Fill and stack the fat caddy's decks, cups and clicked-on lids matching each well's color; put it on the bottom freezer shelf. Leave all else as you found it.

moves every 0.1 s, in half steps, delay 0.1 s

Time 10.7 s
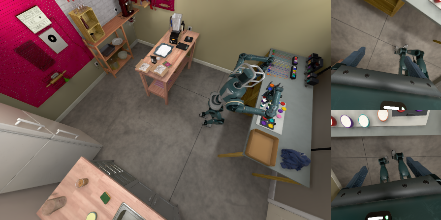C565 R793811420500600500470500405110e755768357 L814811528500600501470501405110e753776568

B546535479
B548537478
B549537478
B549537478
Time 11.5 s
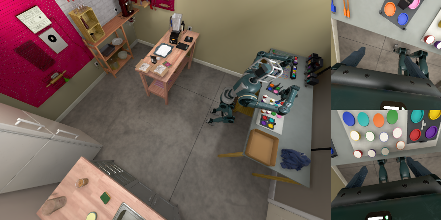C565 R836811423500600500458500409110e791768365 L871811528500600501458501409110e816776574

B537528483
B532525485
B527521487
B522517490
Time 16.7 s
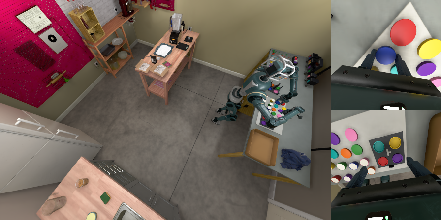C565 R831825366500600501451500413110e765781336 L890867440500600500502500400054e883775505

R498500494 L500500500500500500490
hold
L500498500
L500482500
L497464500
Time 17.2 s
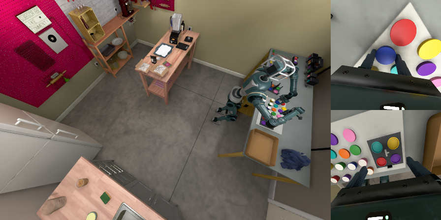C565 R831825365500600500451500413110e763781336 L890867440500600500502500400054e883775505

L491446495500496500500
L480438488502494499500e490460498
L454454473502492499500e488462479
L430478460500490500500e487472459
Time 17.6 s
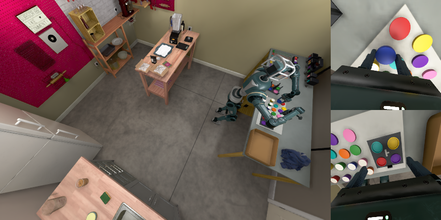C565 R831825365500600500451500413110e763781336 L888857439500600500504500400054e882769506

L415492451500490500500e486484446
L413494450500490500500e485488442
L413496450501492502500e481490437
L415496451501492502500
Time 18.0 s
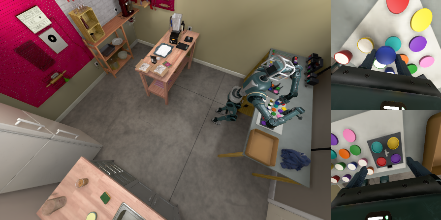C565 R831825365500600500451500413110e763781336 L871853429501600500511500401054e879765496

L419496453500492500500
L427496460500492500500
L445496468498494501500
L464498478498496501500
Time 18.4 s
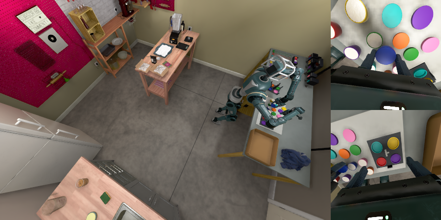C565 R831825365500600500451500413110e763781336 L854853419500600501517501401054e874763483

L483500489
L495500497
hold
hold
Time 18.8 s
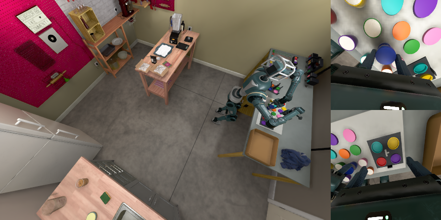C565 R831825365500600500451500413110e763781336 L849852416500600500519500402054e872763479

L497512503
L495524504
L495528504
L498524501
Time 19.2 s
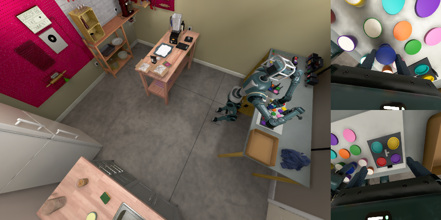C565 R831825365500600500451500413110e763781336 L849855417500600500519500402054e873765479

L500524500e497506490
L502524499
L500524500
L500524500
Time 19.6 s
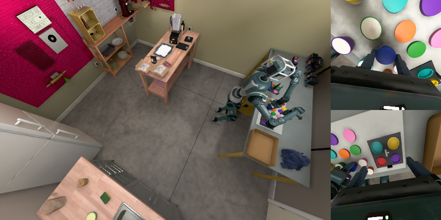C565 R831825365500600500451500413110e763781336 L849860417500600500519500402054e872766477

L500526500
L500534500
L501536502
L501532502
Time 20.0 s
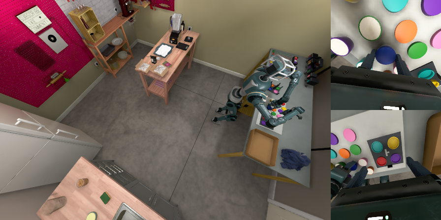C565 R830825365500600500451500413110e763781336 L849861417500600500519499402054e873768476

L501516502
L501500502
L500484500
L500468500
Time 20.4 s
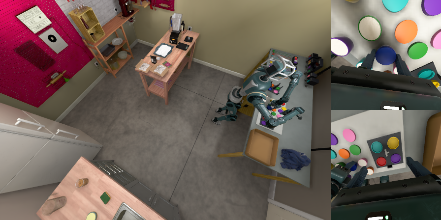C565 R830826365500600500451500413110e763781336 L849862417500600500519500402054e873768477

L500450500
L498442501e494464515
L500450500
L500464500
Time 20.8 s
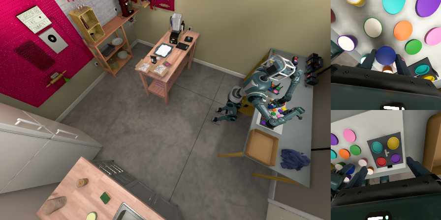C565 R831825365500600500451500413110e763781336 L849853417500600500519500402054e872763479

L500482500
hold
hold
hold
hold
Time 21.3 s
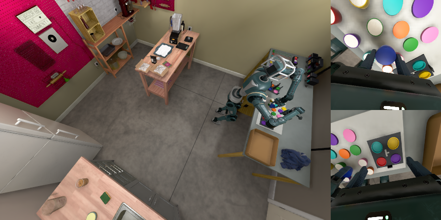C565 R831825365500600500451500413110e763781336 L849848417500600500519500402054e872760480

L506500513
R503500503500500500460 L513500528500504500500
R511500517500500500460 L519500541500512500500
R525500533500500500463 L524502550500520500500
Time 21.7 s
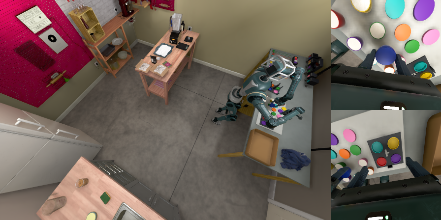C565 R831825365500600500451500413101e763781336 L850848421500600500517500401054e873760483

R542500556 L533502567500526500500e521494566
R555500571 L540502584500530500500e521492584
R561500582 L544500596500532500500e518496600
R564500585 L545502598502532499500e515504605
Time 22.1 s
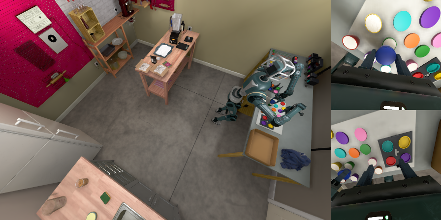C565 R841825377499600500451500413069e775780339 L857848436500600499497499400054e877759497

R565500587 L547502596502532499500e508508606
R565500587 L545502598502532499500e500510609
R565500587 L545500598500532500500e495526619
R565500587 L545500598500532500500e488540622
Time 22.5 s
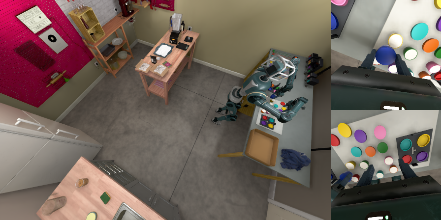C565 R855825396499600500451500413069e795778348 L867849457500600500473500404054e879761520

R566500585 L545502598500532500500e478550623
R564506582 L545502598502532499500e467552616
R557526575 L547502596502532499500e458552608
R548554564 L545502598500532500500e449554601
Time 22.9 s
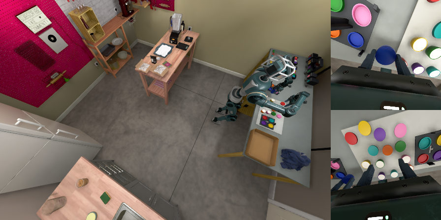C565 R868826413499600500451500413069e811777363 L877849478500600500452500412054e875770546

R537580547 L544502593500532500500
R525594533 L540500584502528499500
R518598524500500497500 L530500564502522499500
R515590521 L520500543502516499500
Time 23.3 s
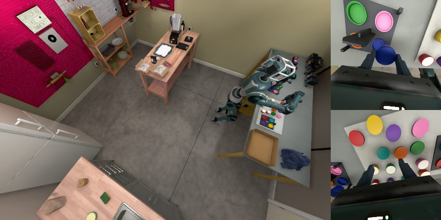C565 R876843423499600500451500413069e819785374 L885849497500600500434500425054e864780566

R513568515 L511500522
R509546511
R505522506
hold
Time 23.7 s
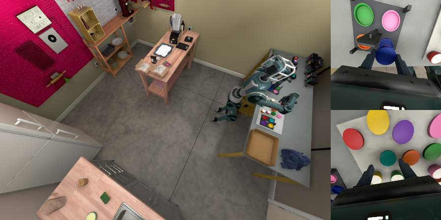C565 R878857426500600500451500413069e821793378 L887849501501600500430501428054e860782570

hold
hold
R499500496500484500500 L500512500
R498500494500470500500 L500524500
R496502493500464500500 L500530500
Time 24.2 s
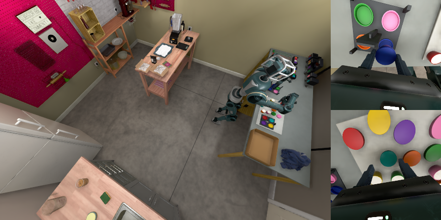C565 R878857426500600500455500411069e822793378 L887850501501600500430501428054e860783569

R498504494500466500500 L502530499
R498510494500470500500 L502530499
R496516495500476500500 L502530499
R497526497500486500500 L500528500
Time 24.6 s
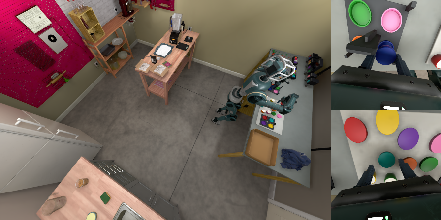C565 R878858424500600500478500402069e821793377 L887857501501600500430501428054e861783568

R500536500 L500524500
R501536502 L500520500
R500530500 L500516500
R500518500
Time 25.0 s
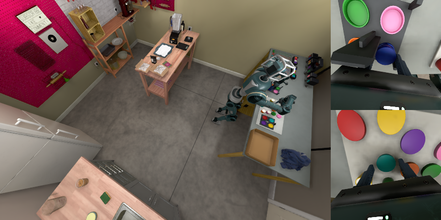C565 R877864424500600500484500401069e821797377 L887862501501600500430501428054e862784567

R500506500 L500502500
hold
R500500500500500500460 L500502500498500501515
R500500500500500500460
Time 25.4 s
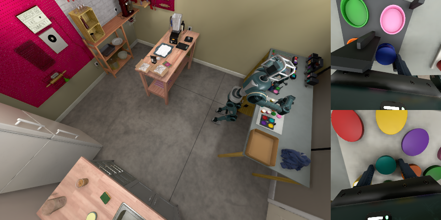C565 R877867424500600500484500401069e821798377 L887863501501600500430501428054e863784567

R500500500500500500460 L500502500500500500500
R500500500500500500460
R500496500500500500490 L499496498
R500482500500500500490 L500486500
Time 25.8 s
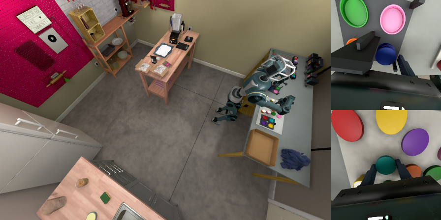C565 R877867424500600500484500401054e821798377 L887864501500600500430500428069e863785567

R500464500500502500490 L500472500
R492448499500506500500 L498456501
R476440499498512501500 L498448501
R450454500500516500500 L500456500
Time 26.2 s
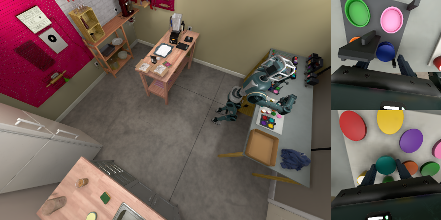C565 R877860424500600500482500402054e820795376 L887858501500600500430500428069e861784568

R426478502501518502500 L500470500
R411492499501520502500 L500484500
R403496500500520503500
R399496501500518503500e468486456
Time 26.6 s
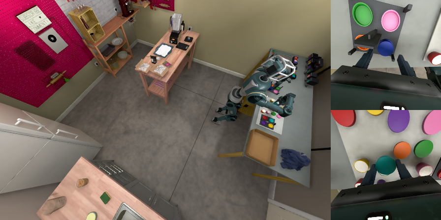C565 R863853424501600500470500405054e815791367 L887851501500600500430500428069e860783570

R401496500500518500500e469486460
R408496502500518500500
R415498501501516502500
R438500500500512503500
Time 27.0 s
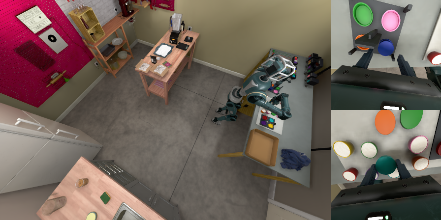C565 R843852425501600500457500410054e808788359 L887851501500600500430500428069e860783570

R459500501500508503500
R480500501
hold
hold
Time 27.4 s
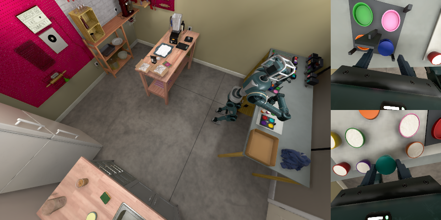C565 R833852425500600500451500413054e806788356 L887851501500600500430500428069e860783569

R500500500
R498502501
R493510504
R486522509
R490526506
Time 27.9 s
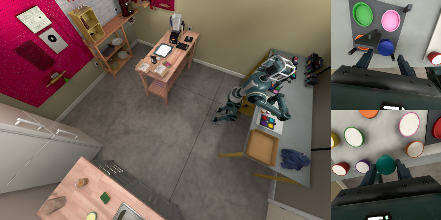C565 R832853425500600500452500413054e806789356 L887851501500600500430500428069e860783569

R497524503
R500524500
R500524500
R500524500
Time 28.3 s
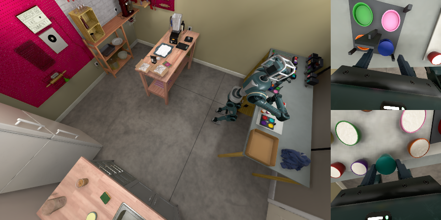C565 R831858426500600500452500412054e806792357 L887851501500600500430500428069e860783569

R500524500
R500526500
R500534500
R499536498
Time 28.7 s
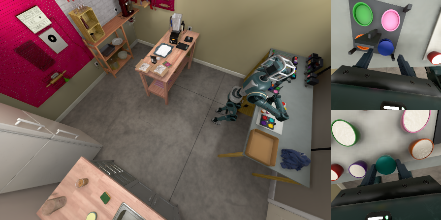C565 R831860426501600500452500413054e806793357 L887851501500600500430500428069e860783569

R499532498 L500502497
R499514498 L490500485500502500500
R499498498 L479500468500504500500
R499480498 L466498445500506500500
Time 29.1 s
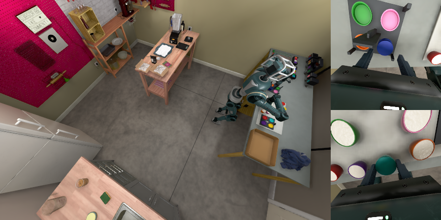C565 R831861426500600500452500412054e806794357 L886851500500600500430500428069e861783569

R499462498 L460498424500508500500
R502442493 L465500409500510500500
R506434482 L474500401501512502500e562470403
R510450453 L479500397500512503500e556472396
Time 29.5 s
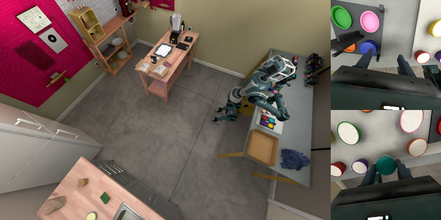C565 R831854426500600500452500413054e806790356 L879851485501600500426501433069e870779557

R514474423 L480500399498512501500e545478392
R517490408 L482500398499512498500
R520496405 L482500398499510498500
R521498404 L482500398498510501500
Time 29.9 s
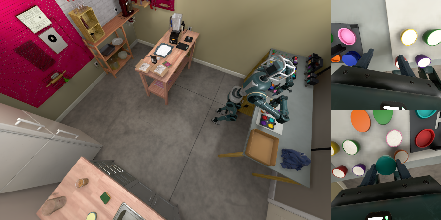C565 R833847412500600500452500412054e795786348 L875851463500600501420501439069e881774534

R520498402 L482500398498512501500
R520498402 L482500398500512500500e505500394
R520498402 L480500399500510500500e498498398
R519498408 L482502398498512501500e492506400
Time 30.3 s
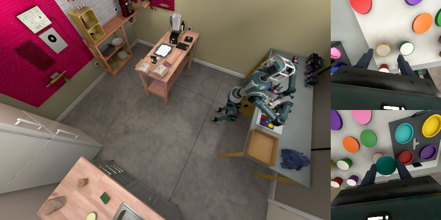C565 R837847391500600500452500412054e782786341 L871851441500600501416500446069e884774512

R517498418 L482506400497512500500e486514402
R513498437499500498500 L481516406499510498500e481518409
R509498458 L483524418500508500500e479524419
R505498481 L487526441498506501500e482522442
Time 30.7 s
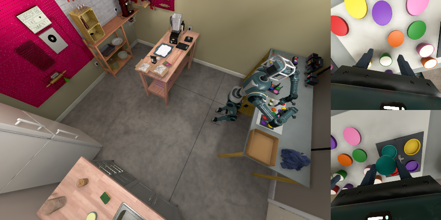C565 R841846374500600500452500412054e775786338 L867852420500600501412500453069e881777490

L492522462497504500500
L496512483
hold
R500500500 L501500502500500500500
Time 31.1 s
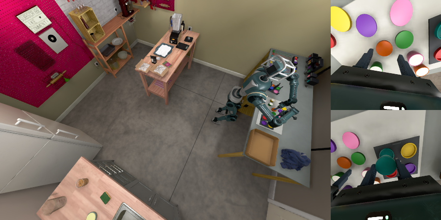C565 R841846371500600500452500412054e774786338 L865857411500600500410500456069e878780481

hold
hold
R499520498 L506514500
R497542497 L510528502
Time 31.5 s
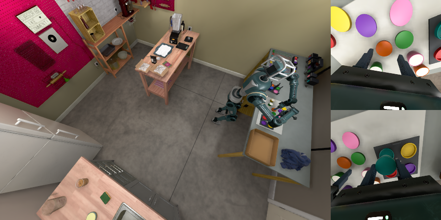C565 R841846371500600500452500412054e774786338 L865857411500600500410500456069e878780481

R497554497 L508536504
R499552498 L505534503
R498544501e504514502 L501532502
R500532500e504508502 L500528500
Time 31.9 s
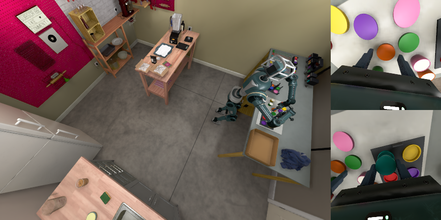C565 R841856371500600500452500412054e774791338 L867863411500600500410500456069e878784481

R500516500e504502502 L500518500
hold
hold
R500500500500500500515 L500498500500500500460
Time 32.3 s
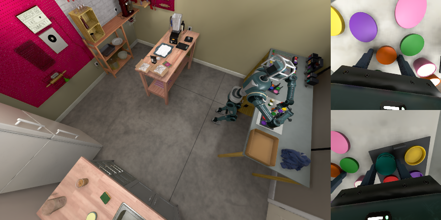C565 R841860371500600500452500413054e775791338 L867867411500600500410500456069e878786481

L500498500500500500460
L500500500500500500460
L500500500500500500460
L500500500500500500490
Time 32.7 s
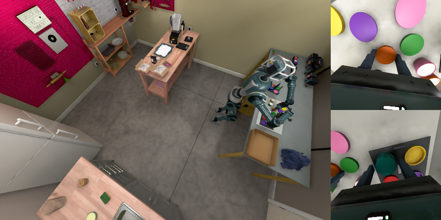C565 R841860371500600500452500413069e775791338 L867867411500600500410500456054e878786481

L500500500500500500490
R500498500 L500500500500500500490
R500486500
R500472500
R500458500
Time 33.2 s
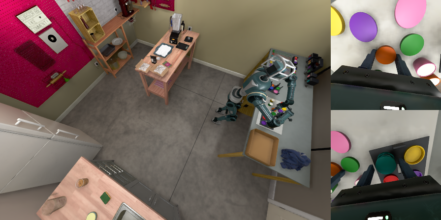C565 R841858371500600500452500413069e775791338 L867867411500600500410500456054e878786481

R500450500 L500496500
R500454500 L500480500
R499468498 L499458498500496500500
R494482487 L486442496500488500500
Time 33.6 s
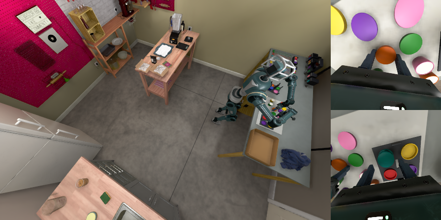C565 R841849371500600500452500413069e774787338 L867864411500600500410500456054e878785481

R484490472 L469440494500480500500
R474492454 L442460486502476499500e485468476
R467490439 L416482481503474500500e478478461
R461488426 L398492478501474502500e473486452
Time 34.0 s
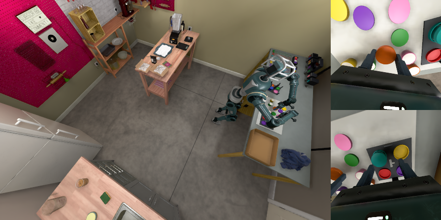C565 R837847363500600500452500412069e769786337 L858854409501600500418501443054e877779480

R458486423 L394494477500472500500
R462486427 L394494477500472500500
R466490435 L401496479500474500500
R474492451 L425496485500482500500
